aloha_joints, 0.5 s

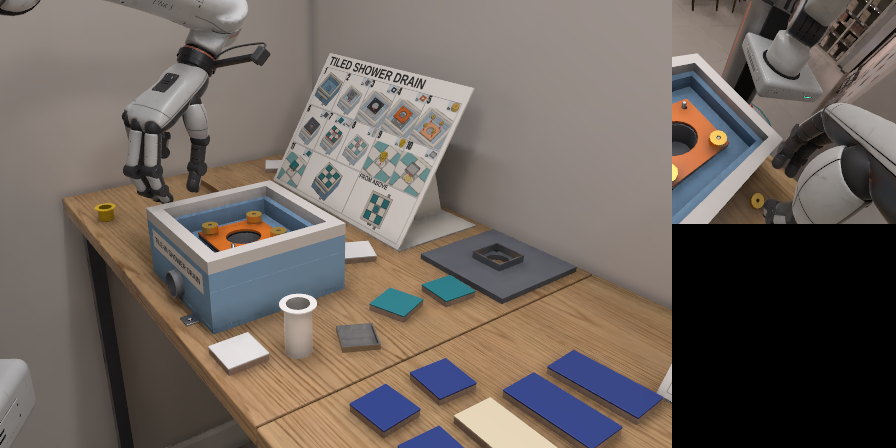R joints 29 34 73 -46 139 140, 499 -241 119, -1 -2 -100, -74 67 -1, 40, tips 21 36 176, 34 97 178, 9 97 178, -14 57 93, -30 55 84. Torso joints 458. Base. Camera -486 -464 492, 91 -4 -41, -3 -100 1
[0.508, 0.599, 1.282, -0.806, 2.422, 2.449, 0.29, 0.021, 0.036, 0.176, 0.034, 0.097, 0.178, 0.009, 0.097, 0.178, -0.014, 0.057, 0.093, -0.030, 0.055, 0.084, 0.458, 0.000, 0.000, 0.000]

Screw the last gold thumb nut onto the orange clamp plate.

[0.532, 0.638, 1.378, -0.545, 2.156, 2.712, 0.29, 0.021, 0.036, 0.177, 0.034, 0.097, 0.178, 0.009, 0.097, 0.178, -0.014, 0.057, 0.093, -0.030, 0.056, 0.084, 0.458, 0.000, 0.000, 0.000]
